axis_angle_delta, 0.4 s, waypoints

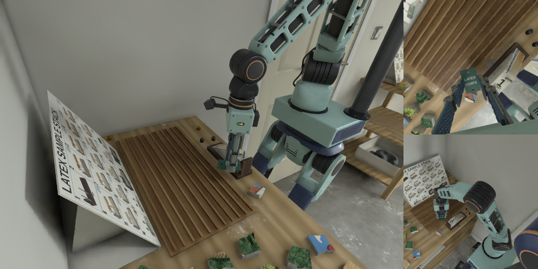R 455 72 103, 1 1 -100, -56 -83 -1, 41. Base. Camera 832 460 533, -47 -69 -55, -85 52 7

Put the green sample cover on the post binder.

position: -3.1 -2.1 2.8; rotation: -0.01 0.01 -1.00 25.6; gripper: 3.2
base: 0.0 0.0 0.0
